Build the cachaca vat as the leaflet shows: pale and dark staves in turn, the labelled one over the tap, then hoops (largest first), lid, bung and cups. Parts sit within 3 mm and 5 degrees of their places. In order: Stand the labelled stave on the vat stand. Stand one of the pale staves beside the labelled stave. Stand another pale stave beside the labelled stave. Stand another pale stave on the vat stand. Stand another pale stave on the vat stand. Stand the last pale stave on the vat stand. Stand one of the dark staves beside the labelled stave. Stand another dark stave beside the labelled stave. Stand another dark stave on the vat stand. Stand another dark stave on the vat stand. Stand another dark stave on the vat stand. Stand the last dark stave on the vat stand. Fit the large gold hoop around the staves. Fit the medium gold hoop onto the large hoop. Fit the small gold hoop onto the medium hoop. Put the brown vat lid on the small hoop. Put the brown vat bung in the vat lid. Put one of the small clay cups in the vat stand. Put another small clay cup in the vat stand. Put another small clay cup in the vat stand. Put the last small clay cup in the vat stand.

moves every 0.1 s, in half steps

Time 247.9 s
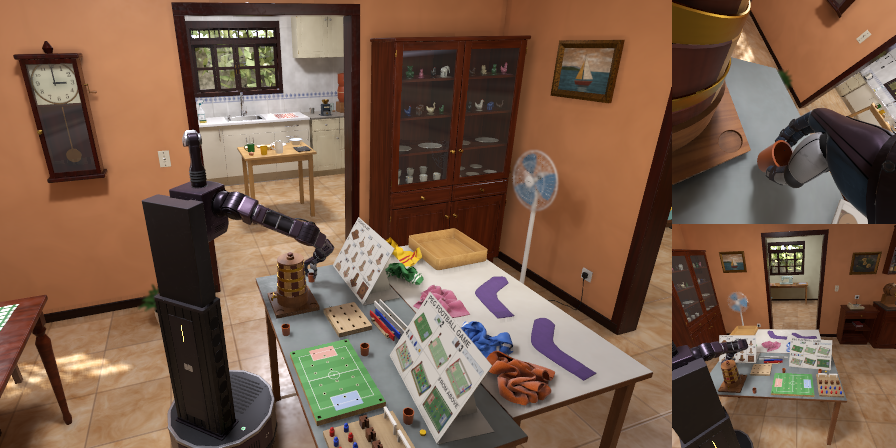C522 R464762732503600503418500558028t513517604i520557606m505557605r492536547l482535543e468678669

R455500443500464500500
R466506457499482501500
R478508474
R488506489
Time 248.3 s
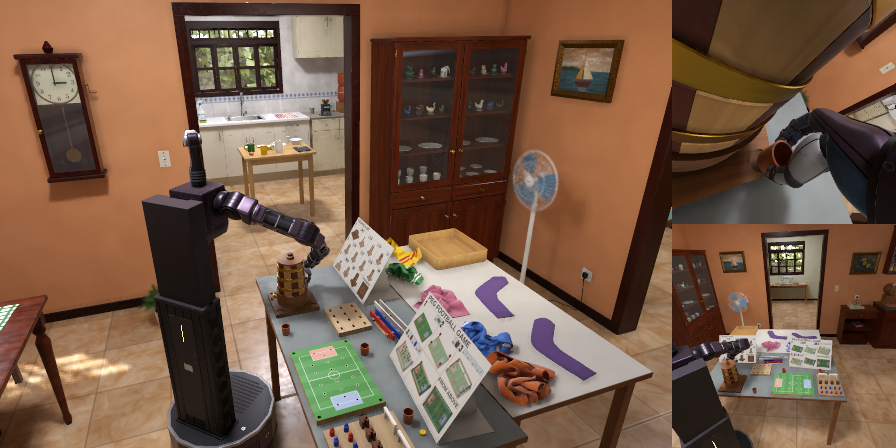C522 R457763723502600503410500543028t513517604i520557606m505557605r492536547l482535543e468677665

R496502496500500500500
hold
hold
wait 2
R499500501
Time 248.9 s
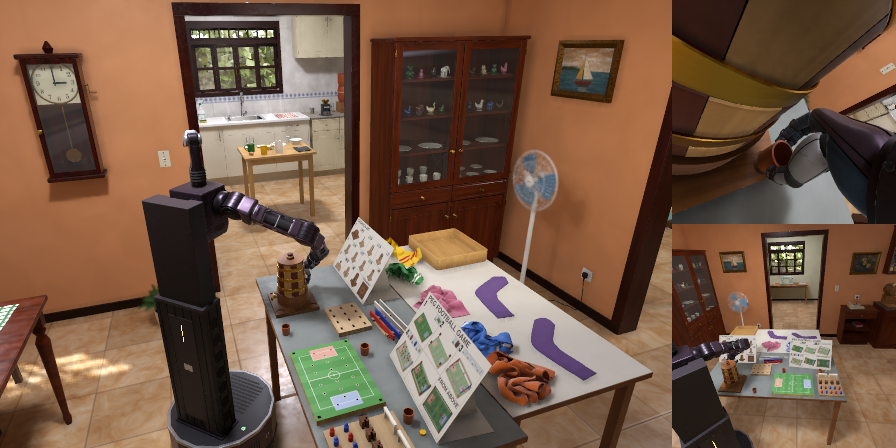C522 R457763722502600503410500543028t513517604i520557606m505557605r492536547l482535543e468676664

R499504501
R497510500501500501500
R497510500
R497510500
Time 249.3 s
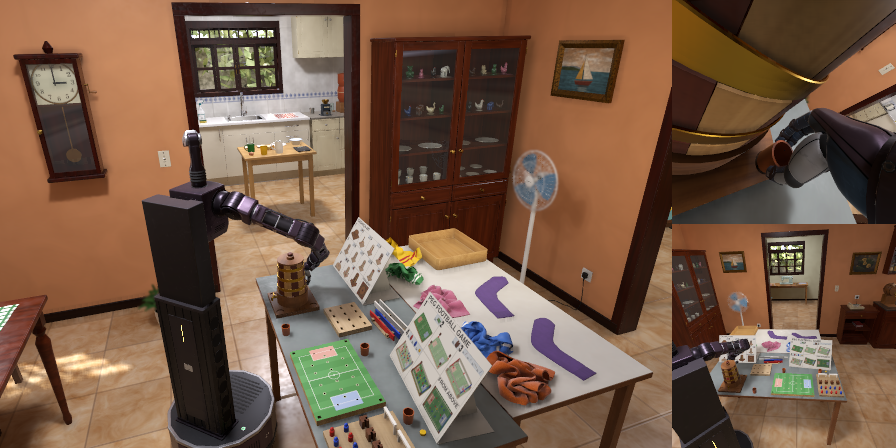C522 R457765722501600504410499543028t513517604i520557606m505557605r492536547l482535543e468678665

R499508501
R499508501
R499508501
R497508500
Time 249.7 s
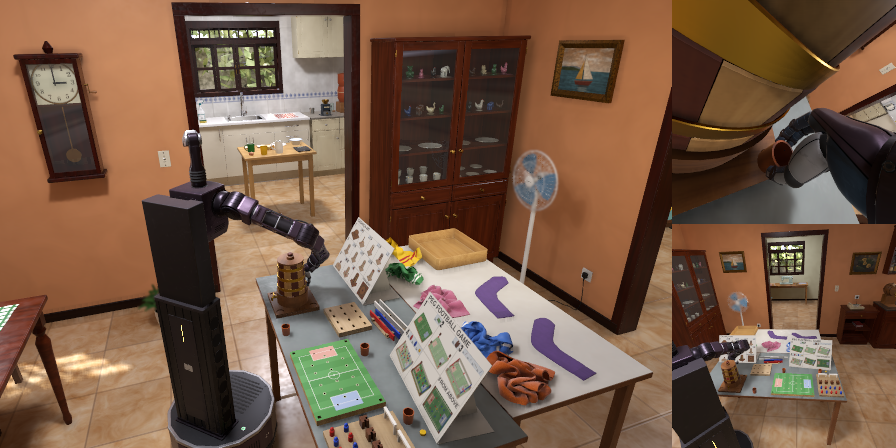C522 R457767722501600504410499543028t513517604i520557606m505557605r492536547l482535543e467679665

R499506499
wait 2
Rt501508498i500496499m500496498
Rt500501500i500499500m500499500
Rt500498500i500502500m500502500
Rt500496500i500504500m500504500
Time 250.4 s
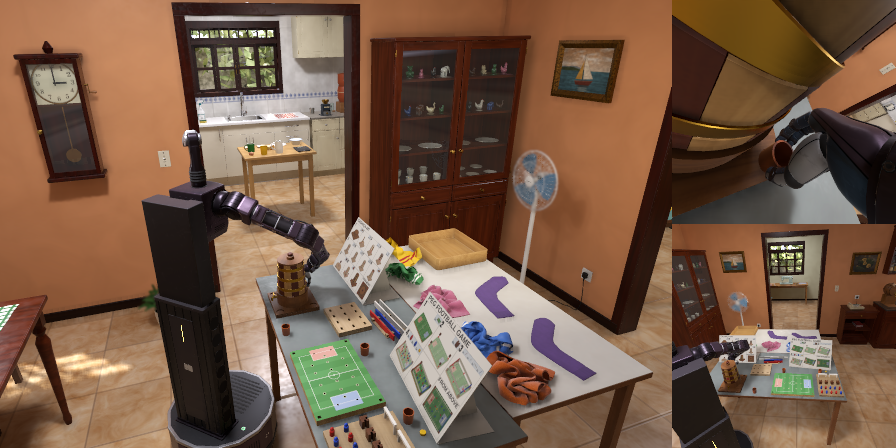C522 R457767722501600504410499543031t512515604i520559606m505559605r492536547l482535543e467679666

Rt500491500i500511500m500511500r500500501l500500501
R499498501t500488500i500515500m500516500r500499503l500499503
Rt500492500i499511500m500511500r500498506l500498505
Rt500497500l500499503
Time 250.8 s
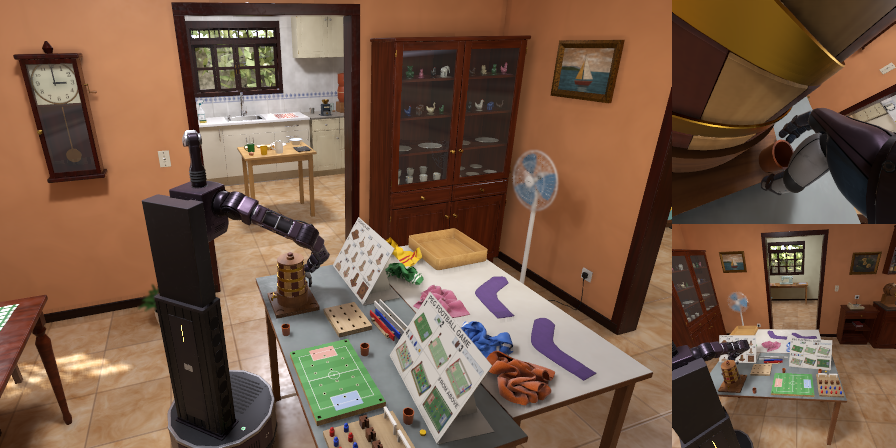C522 R457767722501600504410499543056t512505604i520573606m505573605r492534551l482533546e467679666

hold
Rr500500502l500500501
hold
Rr500500502l500500501
R497490500r500500502l501499503
R497470500
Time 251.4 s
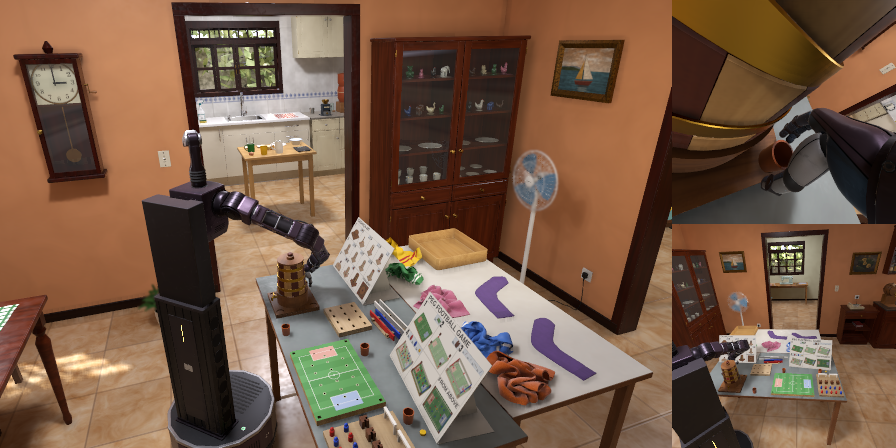C522 R457767722501600504410499543056t512505605i519573606m505573605r492534555l482533548e467679665

R499456499500502500500l500500501
R503456497499508501500
R514464486494516503500
R535478467493524504500
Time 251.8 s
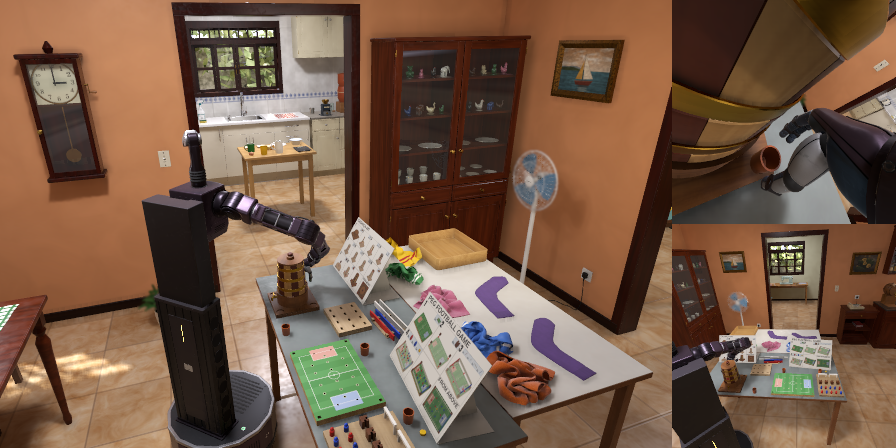C522 R458759721501600503412499548056t512505605i519573606m505573605r492534555l482533550e469673662

R557490443490532507500l501500501
R576498426488542510500
R584500417486548512500
R579502417486546512500
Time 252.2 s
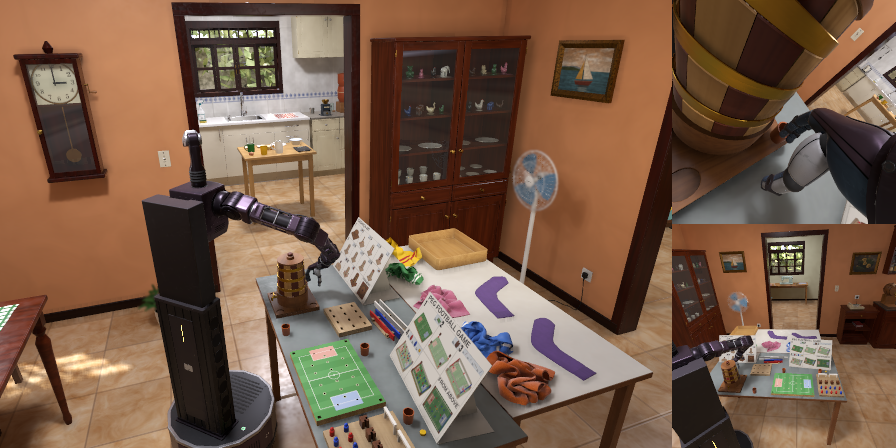C522 R472758707494600495429499570056t512505605i519573606m505573605r492534555l482533550e469668655

R556502421488540510500
R524504423490536510500
R491502417493536510500
R458502408495538511500
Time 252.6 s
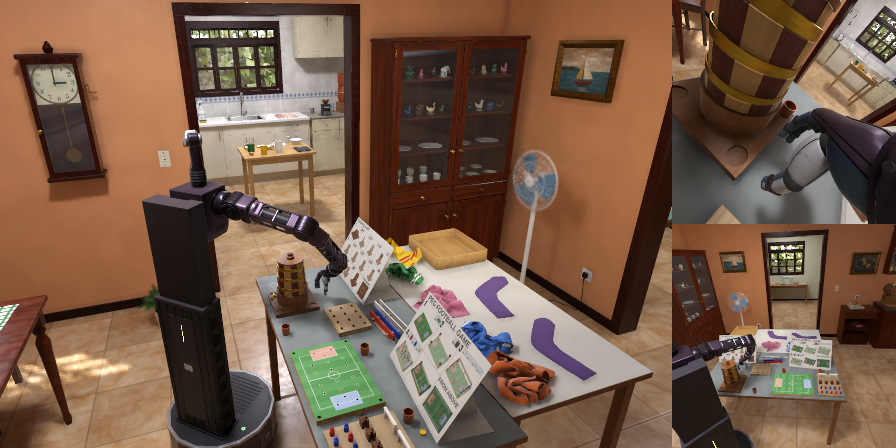C522 R479758691484598492450499587056t512505605i519573606m505573605r492534556l483533550e468664650

R437502398493538513500
R428504393493538513500
R427504391495536511500
R428504393497530511500
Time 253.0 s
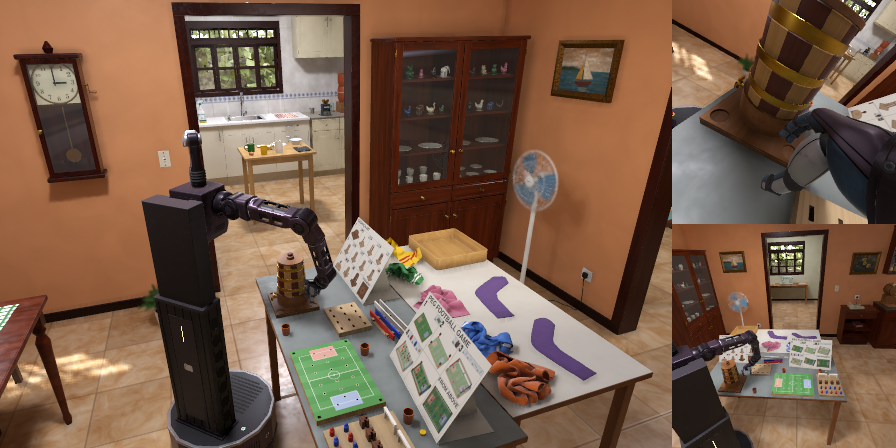C522 R465759669474596493475500597056t512505605i519573606m505573605r492534556l483533550e467654645

R428502393497526511500
R428502393497520509500
R433504403499514504500
R441508419500510503500
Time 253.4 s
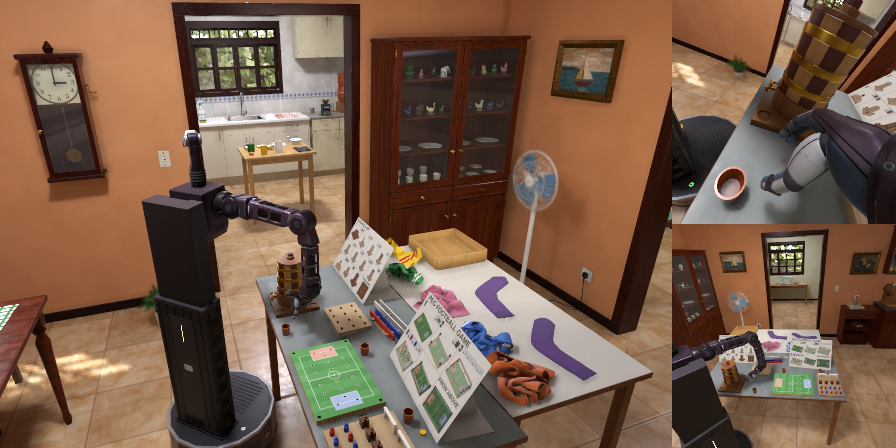C522 R451759647467594496489500599056t512505605i519573606m505573605r492534556l483533550e466655642

R459514442
R475520468
R488520486
hold
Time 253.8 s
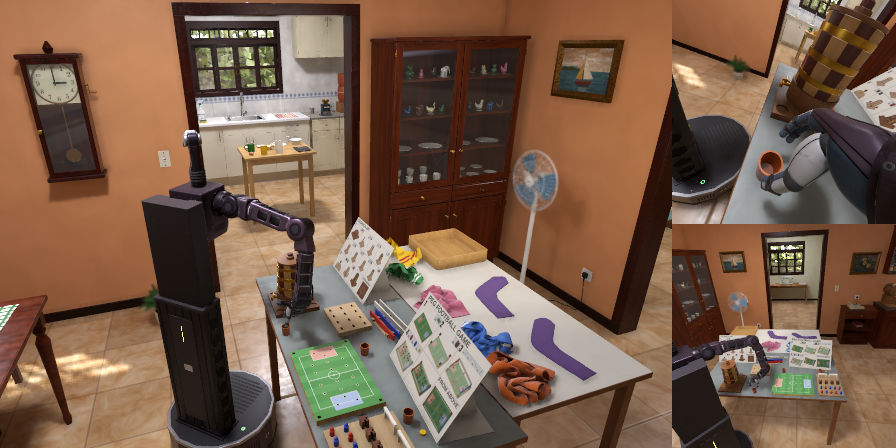C522 R446763638467594497492500600056t512505605i519573606m505573605r492534556l483533550e464661640

hold
R499500504
hold
Rt500505500i500497500m500495500
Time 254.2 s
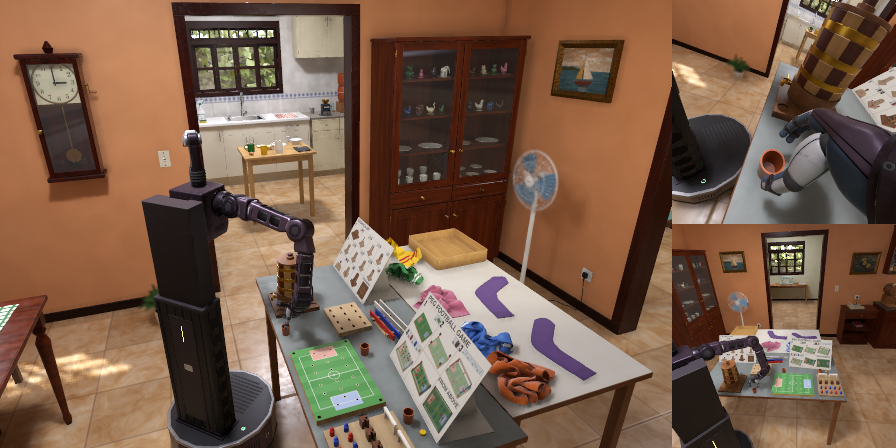C522 R445764638467594497492500600056t512505605i519573606m505573605r492534556l483533550e464662640

R497506500
R494514500t500505500i500497500m500495500
R494522500t500504500i500496500m500495500
R496526502t500504500m500495500
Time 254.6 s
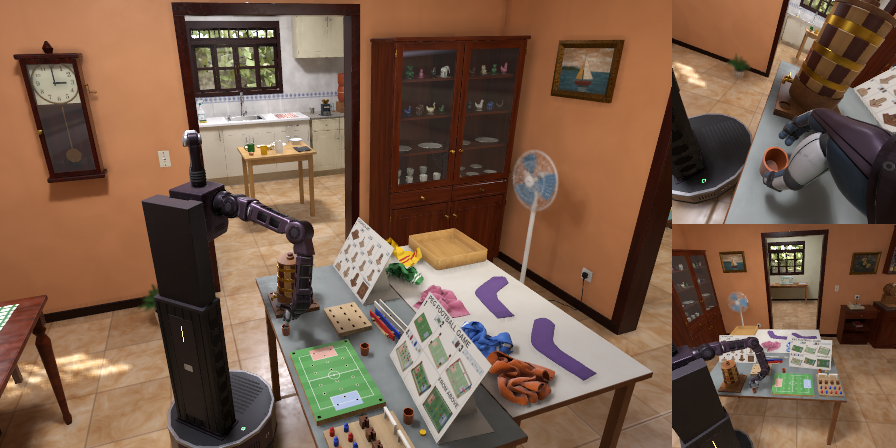C522 R445766638466594497492500600046t513511605i519570606m505567605r492534556l483533550e463664640

R497524503t500504500i500496500m500495500
R497520503t500504500i500495500m500495500
R500512503t500504500i500495500m500495500
Rt500504500i500494500m500495500
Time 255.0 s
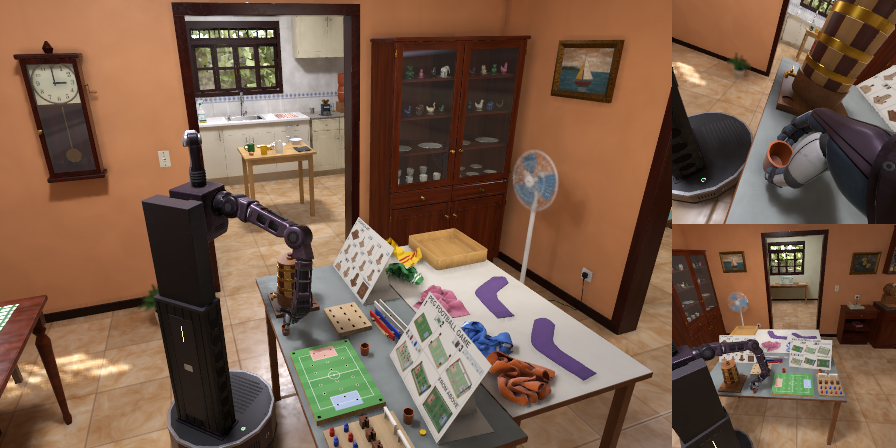C522 R445770638466594497492500600035t513515605i519564606m505561605r492534556l483533550e462669639

R499500501t500504500i500494500m500495500
Rt500499500i501494500m500499500
Rt500499500i500494500
Rt500504499i500498499m500497499
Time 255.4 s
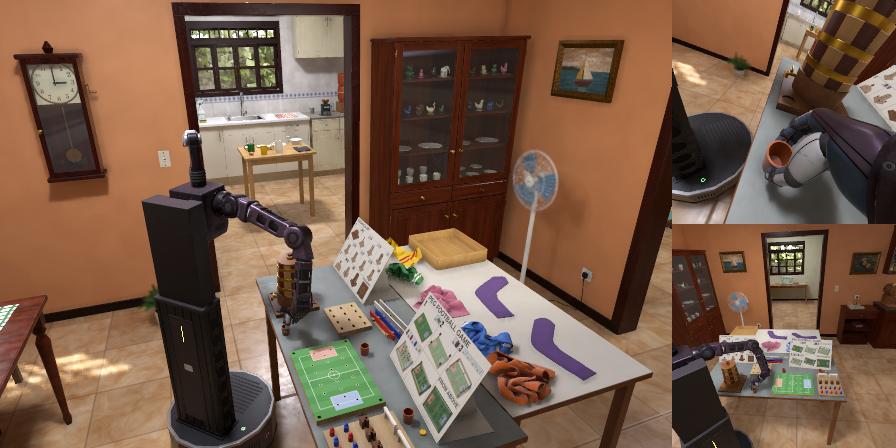C522 R445771638467594497492500600031t513515605i520558606m505559606r492534556l483533550e462669639

Rt501511498i499497499m500495498r500500499l500500499
R499498501t501513498m500494498r500500497l500500498
R499492501i500496499
R499484501i500495498l500500498
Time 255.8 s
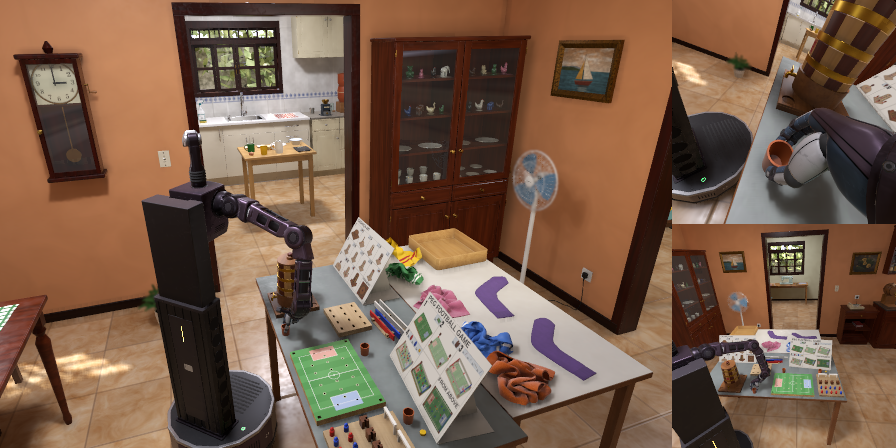C522 R445770638467594497492500600029t513517604i520558606m505558605r492534553l482533549e462668640

R500474503r500500498l501500498
R500466503i499495499r500500498
R500474503t501512498r500500498l500500498
R499488501r500500498l500500498
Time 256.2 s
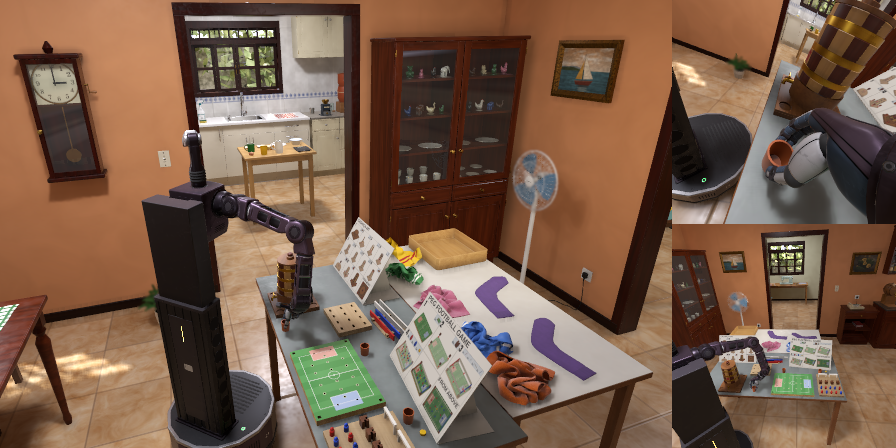C522 R445765638467594497492500600029t513517605i520558605m506558605r492534551l483533546e464663640

Ri499494499m500494498r500500498
Rr500500498l500500498
hold
R503498511499502501500t501513497m499493498r499501499l500501499
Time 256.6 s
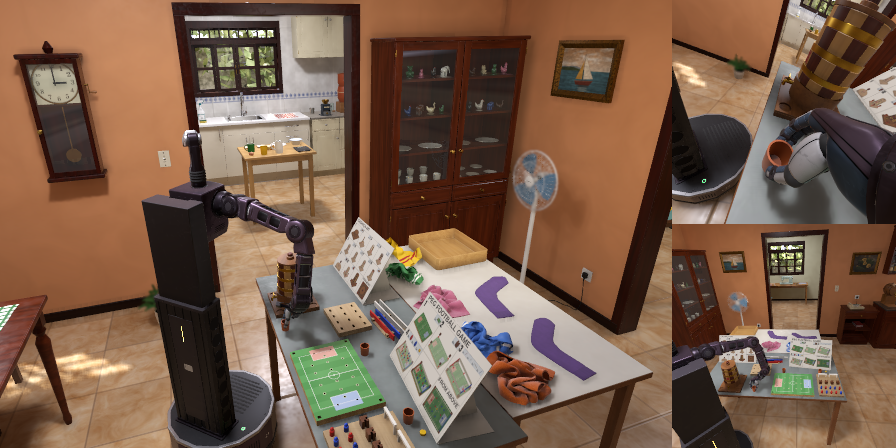C522 R445765638467594497492500600028t513517605i520558605m506558605r492533549l482533544e464663640

R513496529500504500500l500501499
R528494552500508500500r500501499
R540494577500512497500t501513497i499493498r500501499l500501499
R552492596500518497500t501514497r500501499
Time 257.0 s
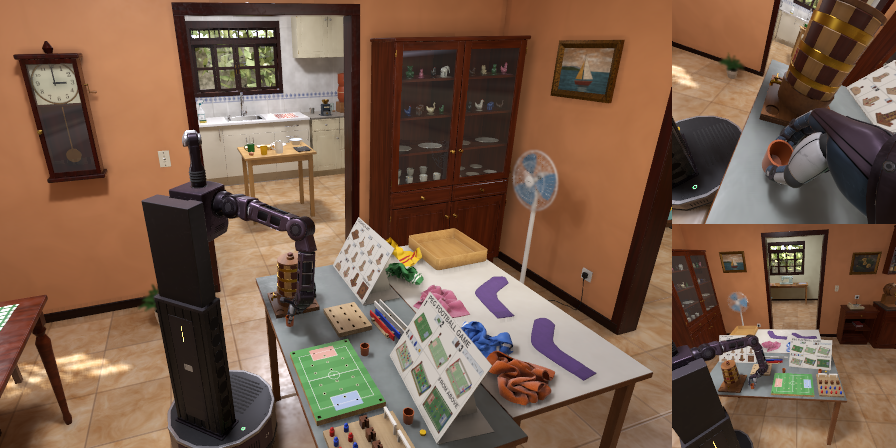C522 R450764647467594499497500600028t513517604i520558605m505558605r492535548l482534543e465660642

R559490609498522496500
R562490615498522496500r500501499
R562490615498522496500
R559492606500518497500
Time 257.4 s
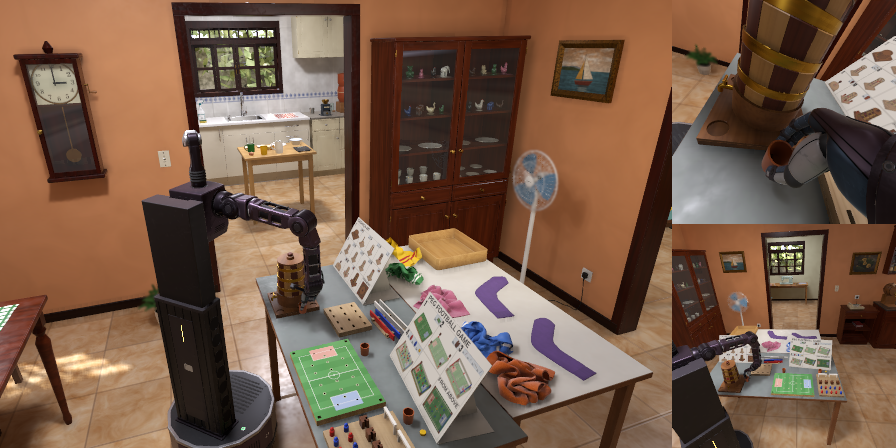C522 R462762670469595502512502599028t513517604i520558605m505558605r492536547l482535543e466656644

R550496592500512497500
R539500573500508497500
R525506549
R513508527
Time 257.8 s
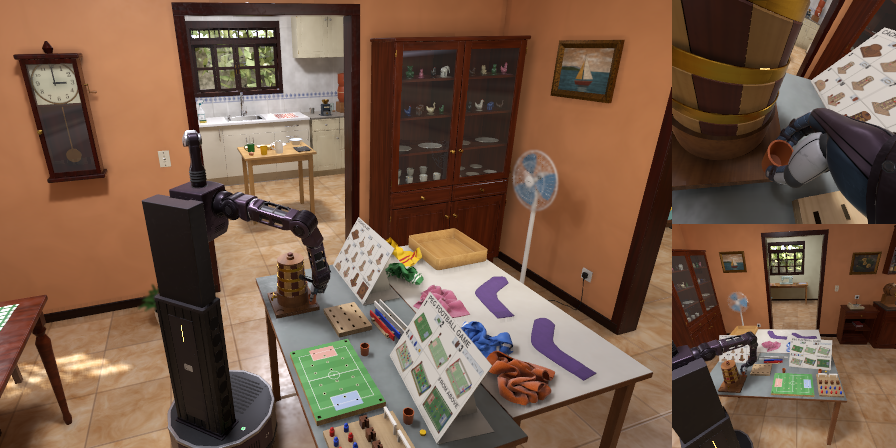C522 R471762685470595504518502598028t513517604i520558605m505558605r492536547l482535543e467658645

R504506510
R500502503
hold
hold
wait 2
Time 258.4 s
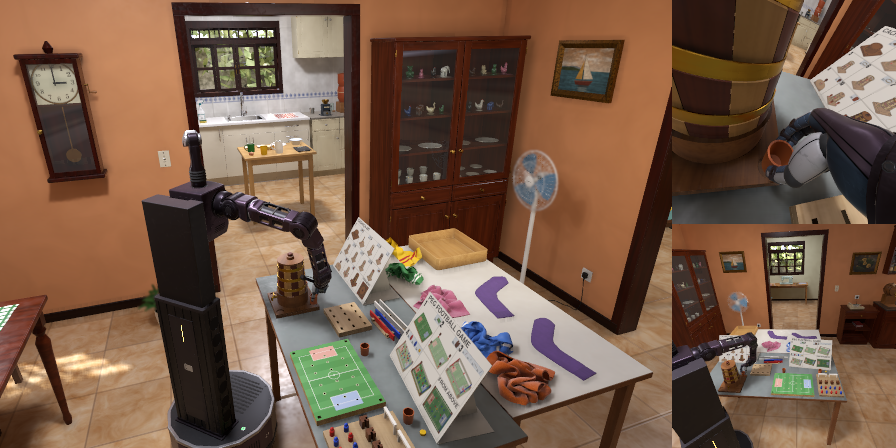C522 R471763686470595504518501598028t513517604i520558605m505558605r492536547l482535543e467660646

R497498500
hold
hold
R497500500
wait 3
R496504502t500514497
R494510503501500499500
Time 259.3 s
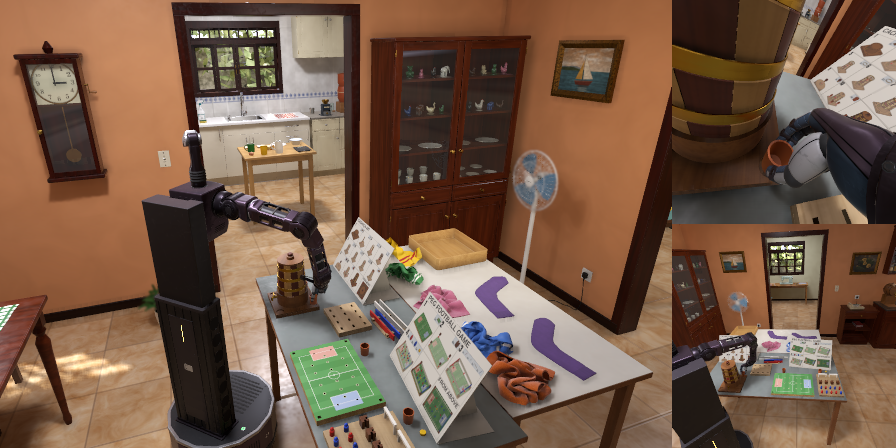C522 R471764686470595504518501598028t513517604i520558605m505558605r492536547l482535543e467660646

R496510502
R496508502
R497508500
R499510501
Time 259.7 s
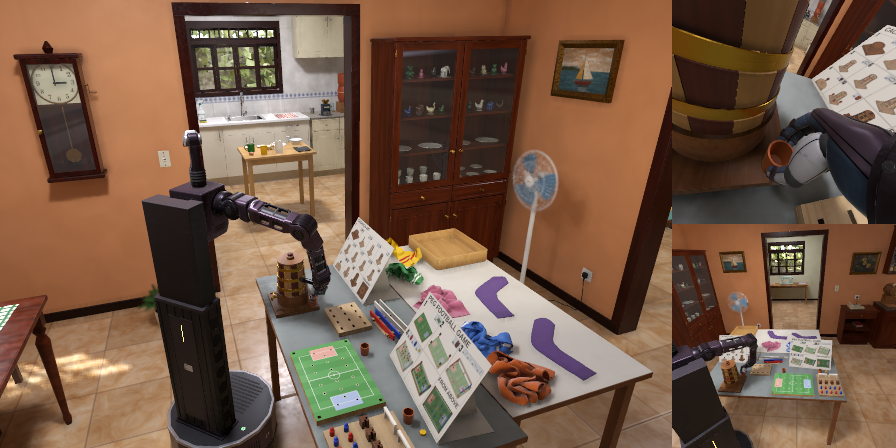C522 R471766686471596505518501598028t512518604i520558605m505558605r492536547l482535543e467662646

R499510501
R499508501
hold
R499502501499500499500
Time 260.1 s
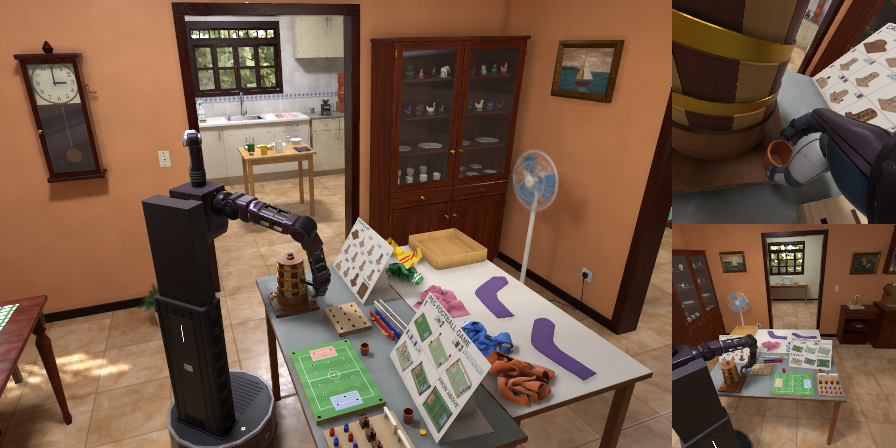C522 R471767686471596505518500598028t512518604i520558605m505558605r492536547l482535543e466664646

R499500501
R499498501500500500500
hold
hold
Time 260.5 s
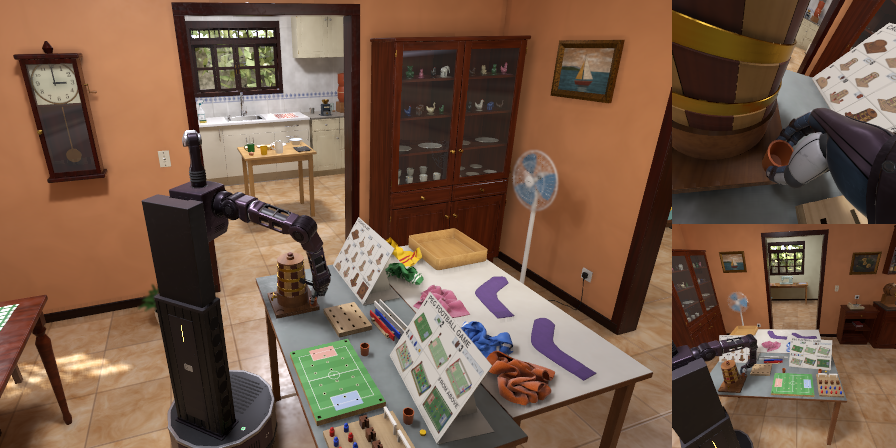C522 R471767686471596505518501598028t512517604i520558605m505558605r492536547l482535543e466663646

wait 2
Rt500507499i499497500m500496499
Rt501500500i500499500m500499500
Rt500498500i500502500m500502500
Rt500496500i500504500m500504500
Rt500491500i500512500m500513500r500500501l500500501
Rt500488500i500513500m500514500r500498505l501498502
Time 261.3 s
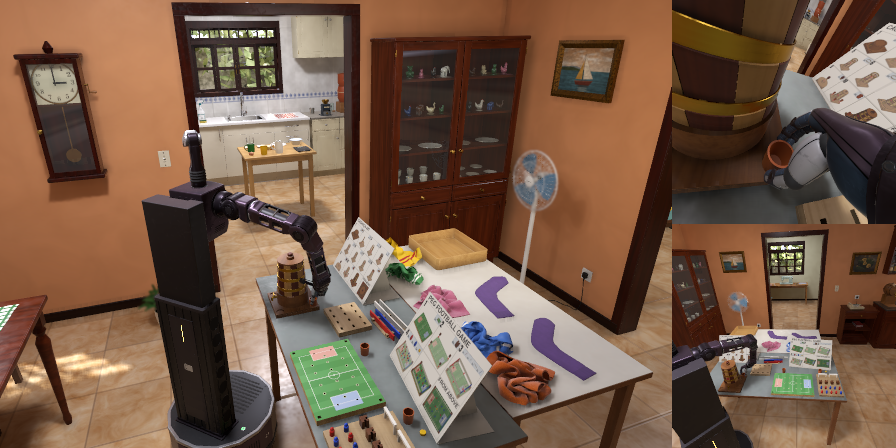C522 R471767686471596505518501598044t512510605i520566606m505567606r492536547l482535543e466663646

Rt500493500r500499504l500498504
Rl500499503
Rr500500502l500500502
Rl500501503
Rr500500502
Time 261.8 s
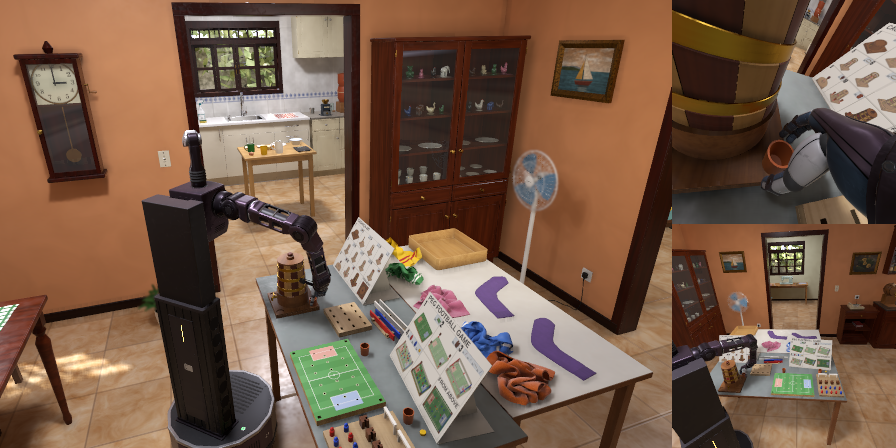C522 R471767686471596505518501598056t512505605i520573605m505573605r492534552l482533547e466663646

Rr500500502l500500501
R499488501l500500501
R502470504r500500502
R513452515501492493500
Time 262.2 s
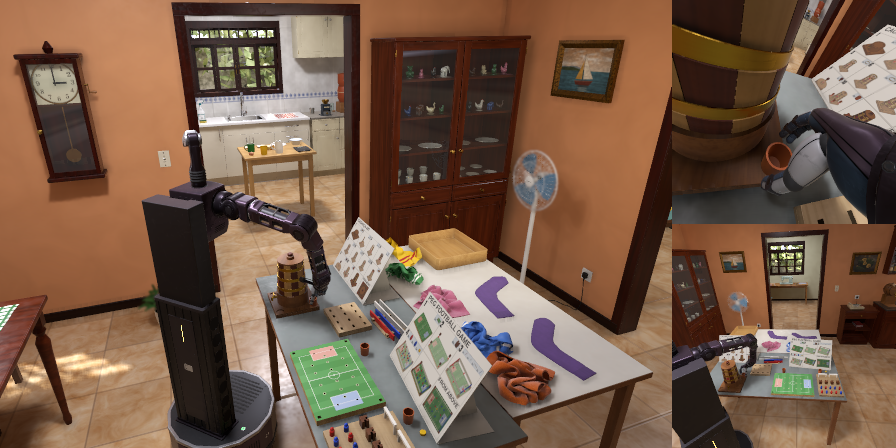C522 R471765686471596505518501598056t512505605i520573605m505574605r492534554l482534549e467661646

R532440533502480483500l501499501
R549436550505468472500
R564436561508458463500
R565444562510458463500
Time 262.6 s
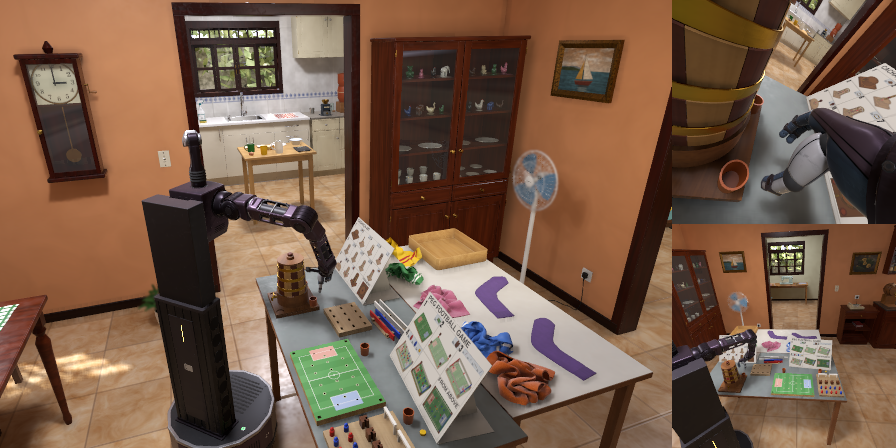C522 R481753695488599504497496600056t512505605i520573605m505574605r492534555l482533550e468653646

R558454555511464471500
R541468539508476483500
R519484518
R503496506501498496500
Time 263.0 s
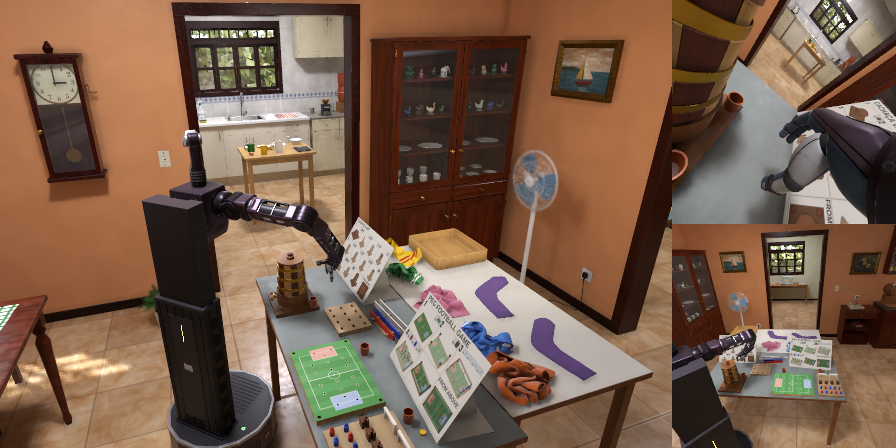C522 R490746703500600508479492597056t512505605i520573605m505574605r492534555l482533550e468653647

R499498501501500499500
hold
hold
hold
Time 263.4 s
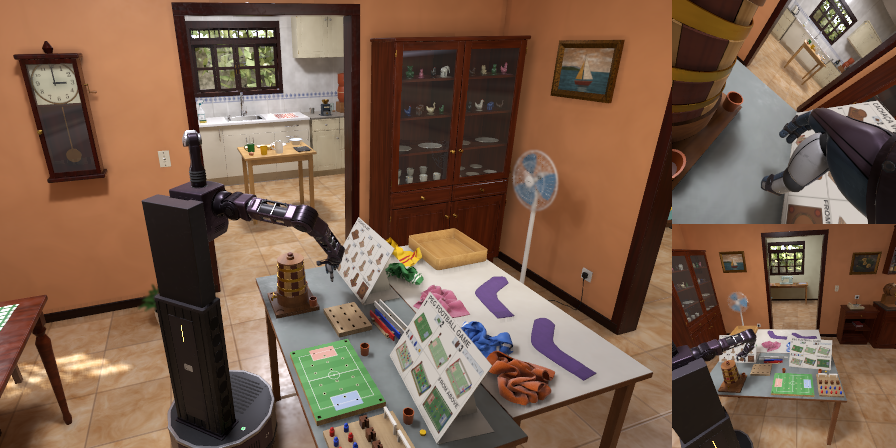C522 R490746703501600509479492597056t512505605i520573605m505574605r492534555l482533550e468653647

B498496498
B494488495
B489480491
B485472487
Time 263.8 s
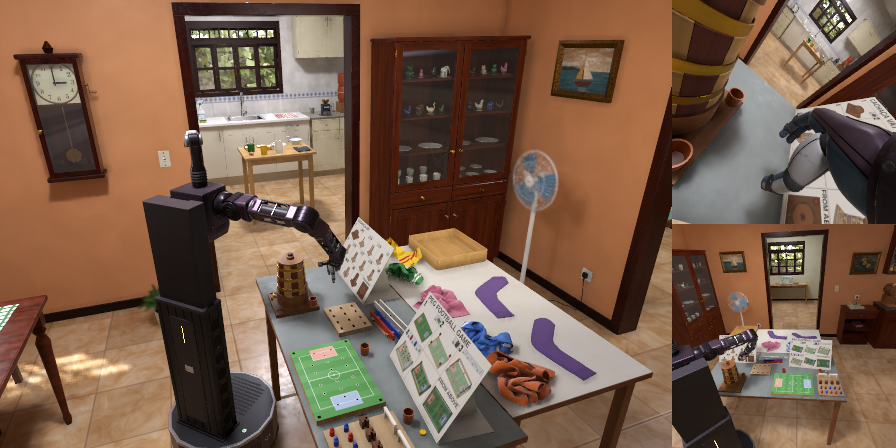C522 R493746698501600509480492598056t512505605i520573605m505574605r492534555l482533550e471653641

B481465483
B477458480
B474453478
B472449477
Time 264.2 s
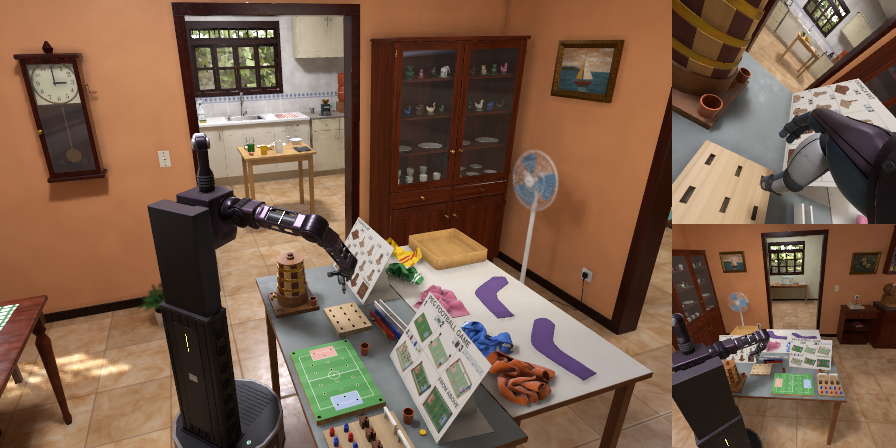C522 R506746674502600509486492599056t512505605i520573605m505574605r492534555l482533550e480653619

B470446475
B469444473
B469443473
B469443474
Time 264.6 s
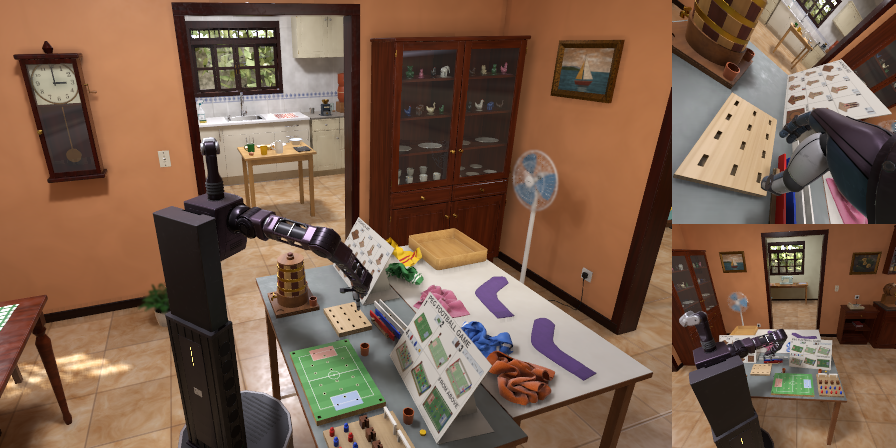C522 R520746640502600509493491599056t512505605i520573605m505574605r492534555l482533550e490653588

B470446475
B472450476
B475455479
B478460482
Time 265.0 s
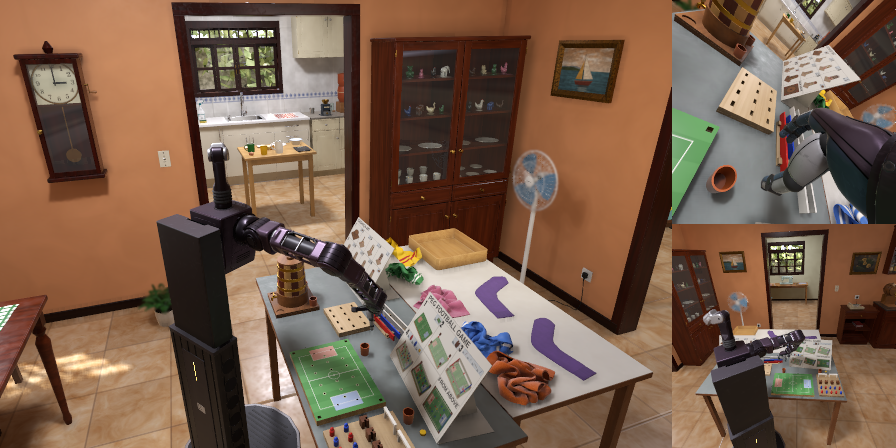C522 R532746608503600509500491600056t512505605i520573605m505574605r492534555l482533550e498653558

B482467485
B486473487
B491481491
B495490495
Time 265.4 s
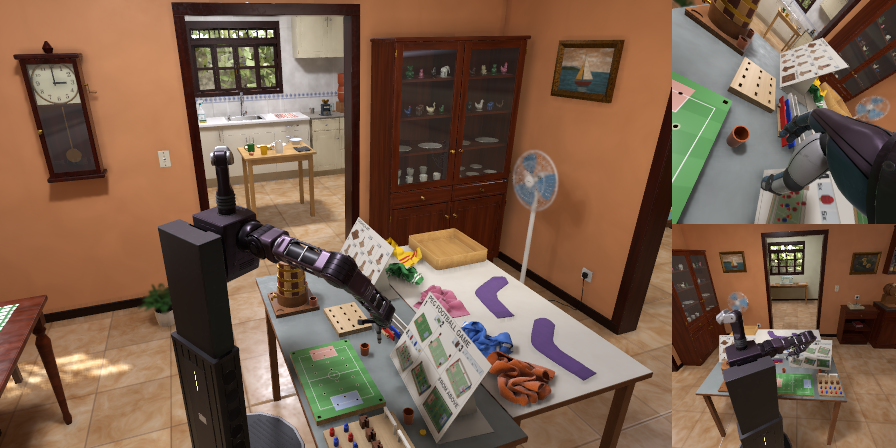C522 R537746590503600509504491600056t512505605i520573605m505574605r492534555l482533550e501653542

hold
hold
hold
hold
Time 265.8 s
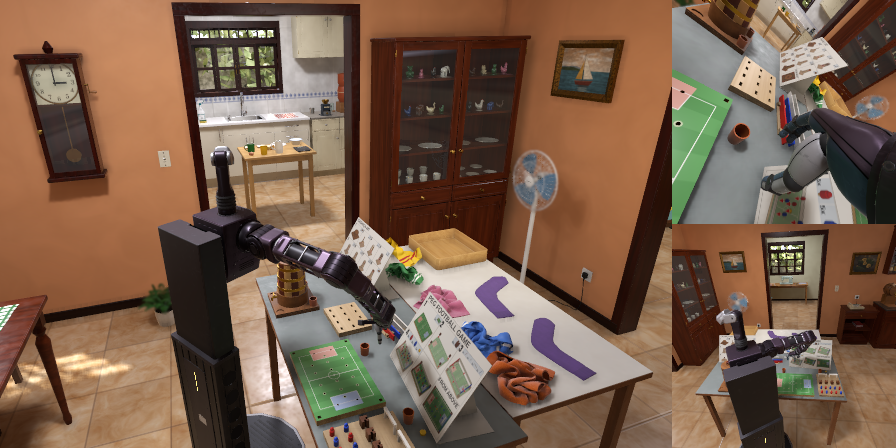C522 R537745590503600508504492600056t512505605i520573605m505574605r492534555l482533550e501653541

hold
hold
hold
hold
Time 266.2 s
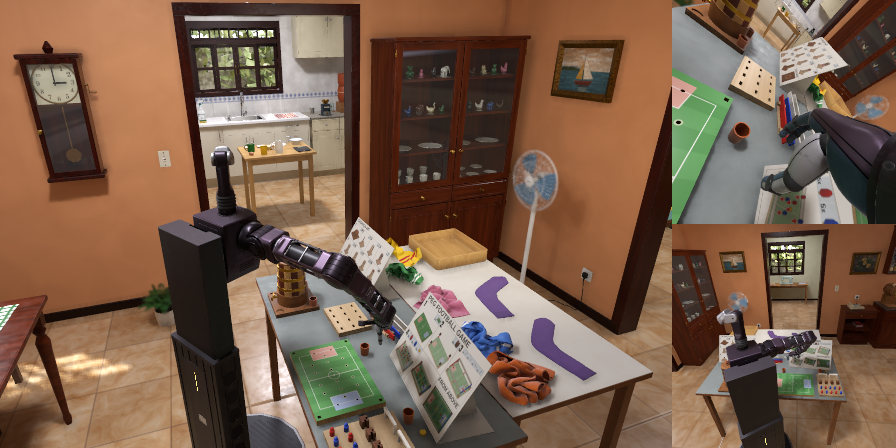C522 R537746589503600508504491600056t512505605i520573605m505574605r492534555l482533550e501653541

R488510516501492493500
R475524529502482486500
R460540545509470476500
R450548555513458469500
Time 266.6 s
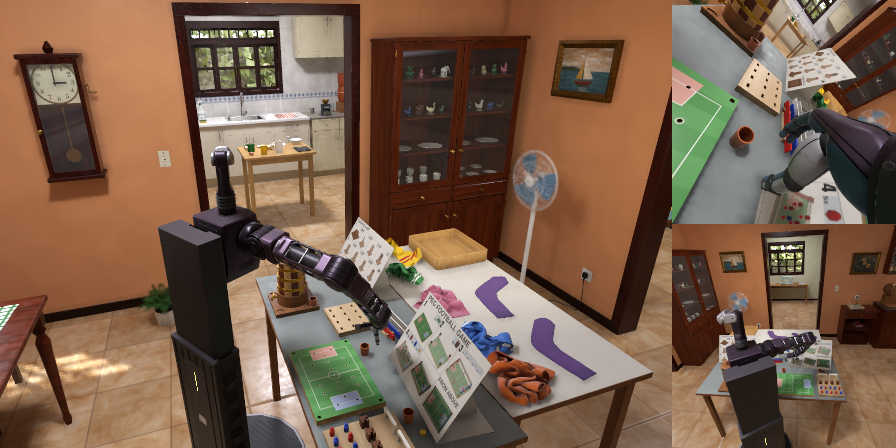C522 R533750594511599512492489599056t512505605i520573605m505574605r492534555l482533550e501657541

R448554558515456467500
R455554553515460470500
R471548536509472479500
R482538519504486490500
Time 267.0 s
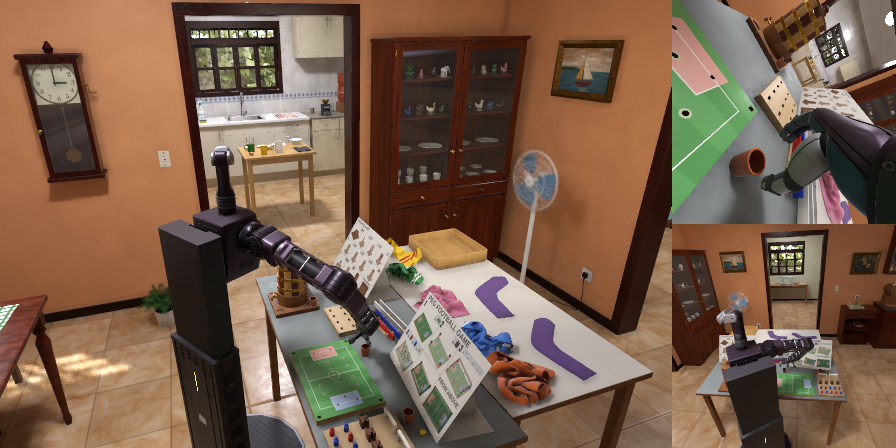C522 R525761605525593527463484592056t512505605i520573605m505574605r492534555l482533550e501669544

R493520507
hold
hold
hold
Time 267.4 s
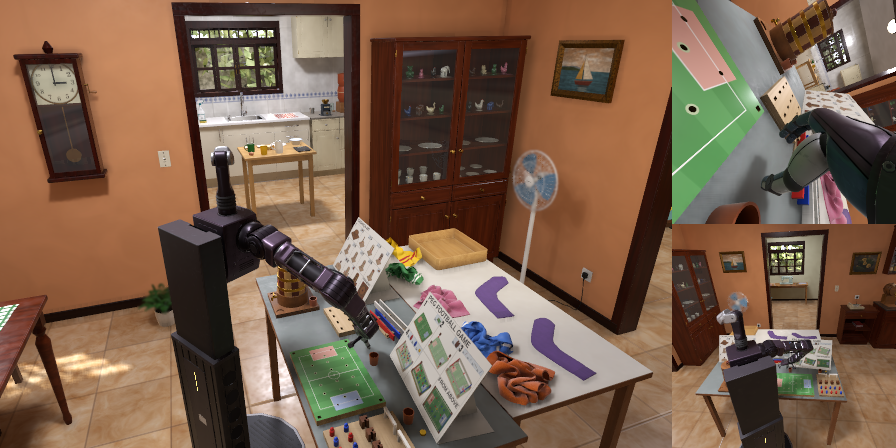C522 R524764606526593527461484591056t512505605i520573605m505574605r492534555l482533550e500672544

hold
R500486497
R504474490
R516474468
